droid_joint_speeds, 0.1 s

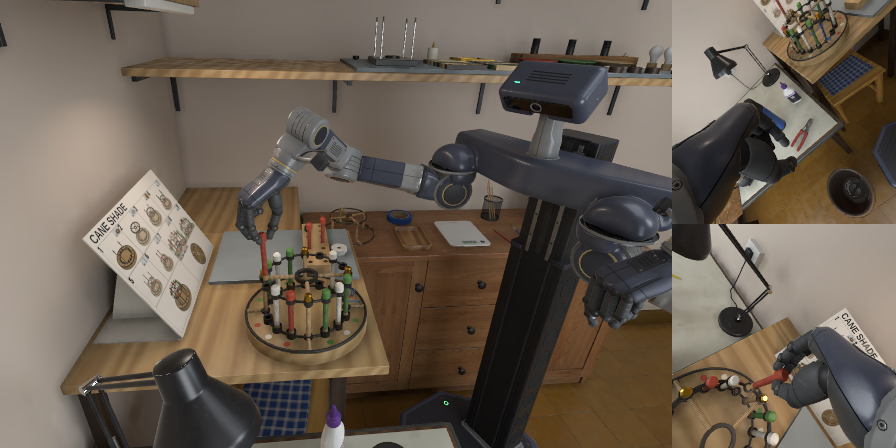R joints 30 102 -62 64 68 -89 30, 639 -188 256, 0 -1 -100, 100 1 0, 11, tips 15 33 124, 24 57 126, 6 60 125, -10 43 56, -22 42 51. L joints 101 83 -30 121 126 -105 0, 248 299 231, 0 -1 -100, -82 57 0, 7, tips 15 -31 125, 15 -62 125, 6 -44 74, -10 -41 66, -21 -39 59. Torso joints 558. Base. Camera 892 497 639, -48 -76 -44, -85 52 3

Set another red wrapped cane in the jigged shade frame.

[0.07, -0.06, 0.00, 0.18, -0.05, 0.06, 0.04, 1.00, 0.000, 0.000, 0.000, 0.000, 0.000, 0.000, 0.000, 0.000, 0.000, 0.000, 0.000, 0.000, 0.000, 0.000, 0.000, 0.00, 0.01, 0.00, 0.00, 0.00, 0.00, 0.01, 0.93, 0.000, 0.000, 0.000, 0.000, 0.000, 0.000, 0.000, 0.000, 0.000, 0.000, 0.000, 0.000, 0.000, 0.000, 0.000, -0.001, 0.000, 0.000, 0.00]
